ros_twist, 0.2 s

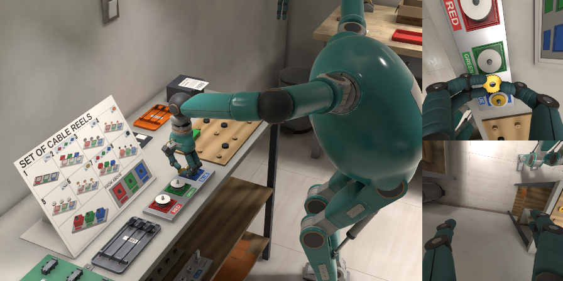R 334 -508 275, 0 0 -100, 0 100 0, 126, tips 0 -75 146, 12 74 147, -12 74 147. L 498 440 58, 0 0 -100, 89 -45 0, 19, tips 0 19 130, 12 -17 131, -12 -16 131. Base. Camera 58 1808 1058, 21 -82 -53, -97 -25 0

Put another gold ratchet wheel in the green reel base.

right_twist: {linear: {x: 0.000, y: 0.000, z: 0.000}, angular: {x: 0.00, y: 0.00, z: 0.00}}
right_gripper: {position: 0.126}
right_thumb: {thumb_x: 0.000, thumb_y: 0.000, thumb_z: 0.000}
right_index: {index_x: 0.000, index_y: 0.000, index_z: 0.000}
right_middle: {middle_x: 0.000, middle_y: 0.000, middle_z: 0.000}
left_twist: {linear: {x: 0.026, y: 0.108, z: -0.018}, angular: {x: 0.00, y: 0.00, z: 0.00}}
left_gripper: {position: 0.004}
left_thumb: {thumb_x: 0.000, thumb_y: 0.000, thumb_z: 0.000}
left_index: {index_x: 0.000, index_y: 0.000, index_z: 0.000}
left_middle: {middle_x: 0.000, middle_y: 0.000, middle_z: 0.000}
cmd_vel: {linear: {x: 0.000, y: 0.000}, angular: {z: 0.00}}
